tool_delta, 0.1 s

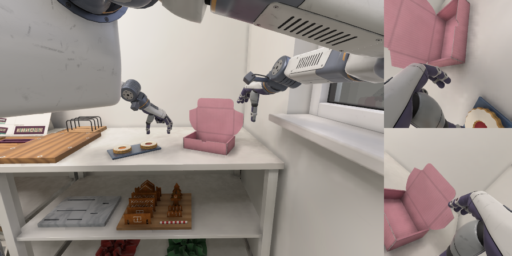R 205 99 699, -11 88 45, -20 -47 86, 96, tips 15 -12 123, 21 106 124, 4 106 125, -13 107 122, -28 104 102. L -159 218 841, -7 95 30, -98 0 -21, 78, tips 15 -1 125, 24 -93 125, 6 -93 126, -10 -40 66, -21 -39 59. Base. Camera 305, 0 24 97, 100 1 0

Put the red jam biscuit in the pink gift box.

R501501499500500500500i500500500r500500500 L492544505503500509515t500508500i500493500m500493500r500500500l500500500 B500500500
